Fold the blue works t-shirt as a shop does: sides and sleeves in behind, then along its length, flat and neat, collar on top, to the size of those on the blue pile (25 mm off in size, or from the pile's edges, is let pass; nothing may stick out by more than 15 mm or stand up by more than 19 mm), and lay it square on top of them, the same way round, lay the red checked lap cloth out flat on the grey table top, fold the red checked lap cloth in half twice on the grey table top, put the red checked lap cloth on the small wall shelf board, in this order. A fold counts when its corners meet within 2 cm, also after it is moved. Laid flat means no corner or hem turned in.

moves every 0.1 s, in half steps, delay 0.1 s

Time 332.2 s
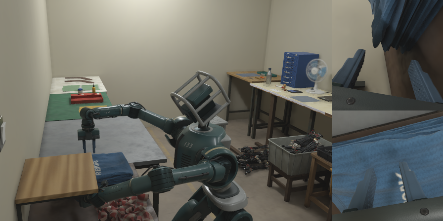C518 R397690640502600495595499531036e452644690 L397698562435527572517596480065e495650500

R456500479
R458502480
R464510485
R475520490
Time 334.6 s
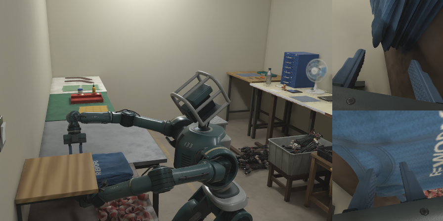C518 R387688613514589456595500531036e444651672 L397698562435527572517596480065e495650500

R504496446474500491500
R505496447474500491500
R505496447476500493500
R506498450483500496500
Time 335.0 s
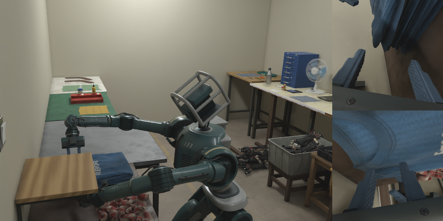C518 R388687603519579442595500531036e444654669 L397698562435527572517596480065e495650500

R506502450490500497500
R508504451492500497500
R506504453494500498500
R506504453494500498500
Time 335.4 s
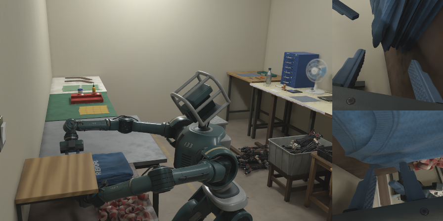C518 R389687591521573435595500531036e443657663 L397698562435527572517596480065e495650500

R506506453494502498500
R507514463494500498500e500504486
R504522473496500499500
R502532487
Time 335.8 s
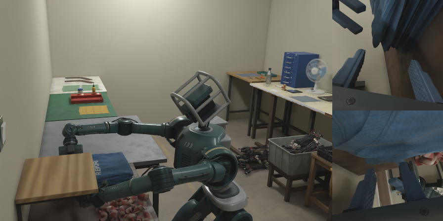C518 R391690584522570432595500531036e442658659 L397698562435527572517596480065e495650500

R501542496
R499538502
R499526502
R500512500
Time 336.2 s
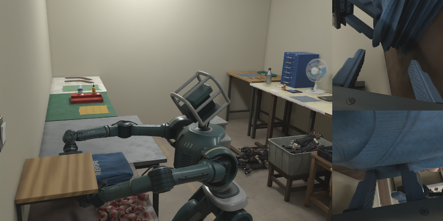C518 R391697582522570432595500531036e442662659 L397698562436527572517596480065e495650500

R500504500
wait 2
R499494502
R499484502
R500470503498500499500
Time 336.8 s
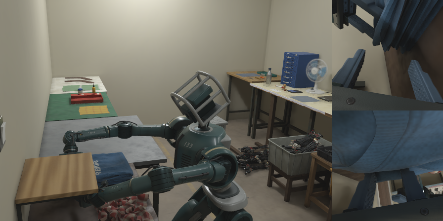C518 R391697583522570432595500531036e442662659 L397698562435527572517596480065e495650500

R502462504498500499513
R505468511
R511478515500500500521
R516484519
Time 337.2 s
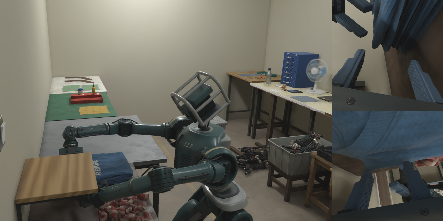C518 R391690584522570432595500531053e442659662 L397698562436527572517596480065e495650500

R519484518500500500517
R516484519
R516484519500500500510
R514488515
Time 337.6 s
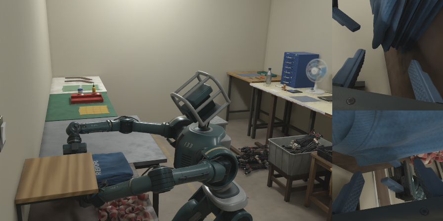C518 R395688588522570432595500531074e443658668 L397698562436527572517596480065e495650500

R510492510
R504496505
hold
hold
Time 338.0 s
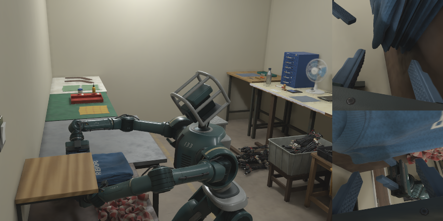C518 R397686590522570432595500531080e444658672 L397698562435527572517596480065e495650500

hold
R509498501505500503503 L510500500
R518496506510500507506 L522498501
R530492509514500512500 L536494501
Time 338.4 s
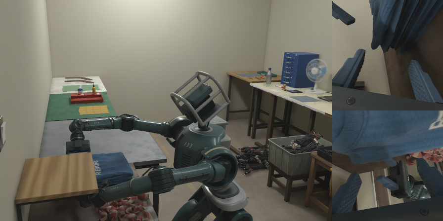C518 R398685590521572433595501531086e444657673 L398698562435527572517596480065e496650500

R538492512518500516504 L547496499
R544490514522500518500 L553496501501500498500
R542490513523502519504 L552494503
R537492509522502518500 L548492505
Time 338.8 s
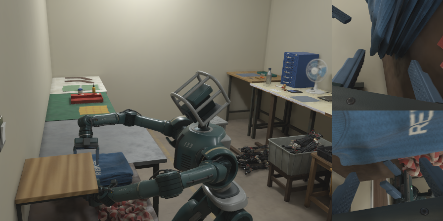C518 R407684593511582444595508531093e446652680 L409697562435527571518596480065e503649493

R531492505522504518504 L544492507500502500500
R527492504522504518500 L541492507500504500500
R528492505522504518504 L540490509500504500500
R533496506523504516500e510462497 L540490509500504500500
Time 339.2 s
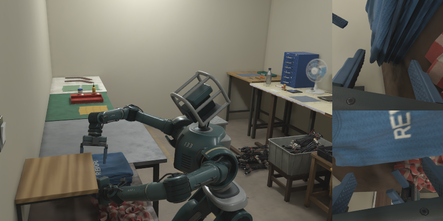C518 R413682595497591458594517530101e449645683 L418695563436527572518596480065e509650487

R537498507523504516503 L543492508
R541502507523504516500 L545492510502502501500
R547506509523506516504 L545494510502502501500
R548508512523508516500 L545494510502504501500
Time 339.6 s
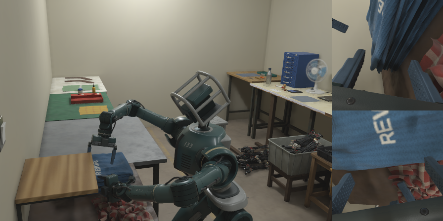C518 R422682596484595475592523530108e450638682 L428693565437526574517596480065e515651483

R546508511521506515500 L545494510
R536506508516504512500 L536496508502502501500
R525504506511504508500 L524498507
L512500504
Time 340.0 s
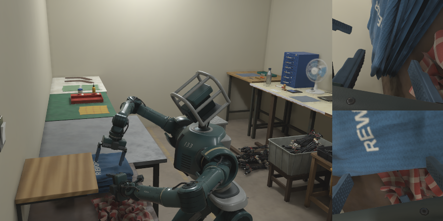C518 R431683598473596489591529530109e452632679 L436692567439525575516597480065e521654479

R504500501
hold
hold
R500502497502500497495
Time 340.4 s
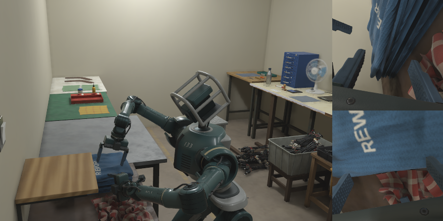C518 R432683599472596491591529529109e452631678 L437692568439525575516597481065e522655478

R501506496503500492483
R502508494501500488500
R503510492502498484484
R503510492503498482500
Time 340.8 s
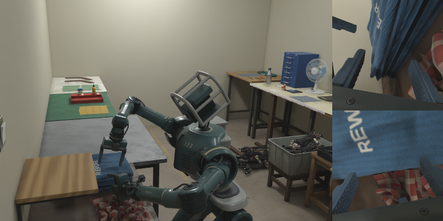C518 R432685598479597492593523530088e451632677 L437692568439525575516597481065e522655478

R504512491503500482485
R503512492503500482500
R503512492503500482485
R504512491503500482500e496502482
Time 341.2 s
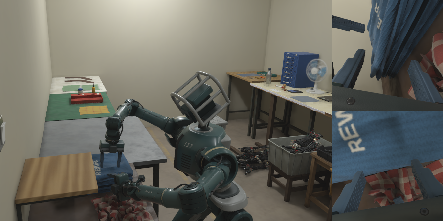C518 R433688596494600494595507531060e449635672 L437692568439525575516597481065e522655478

R503512492503500485500e494506484
R501522496501500491500e494512491
R500536497
R500542500
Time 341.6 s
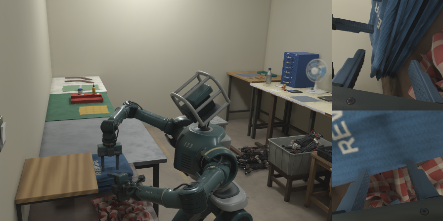C518 R433691594502600496595500531056e448636670 L437692568439525575516597481065e522655478

R500542500
R500532500
R500522500
hold
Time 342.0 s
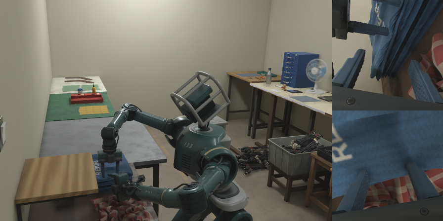C518 R433699594501600495595500531056e447640670 L437692568439525575516597481065e522654478

hold
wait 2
R499496502
R499488502
R502478501
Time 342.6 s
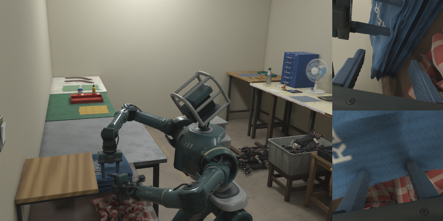C518 R433699594501600495595500531056e447640670 L437692568439525575516597481065e522655478

R502468501500500500503
R499462504499500502500
R496464509499500504508
R495468514499500509500
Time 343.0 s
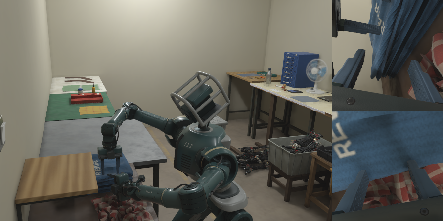C518 R433693595501600495595501531059e448638671 L437692568439525575516597481065e522655478

R494470518496500512503
R496476517496500509500
R497484510498500506500
R497492505499500504500
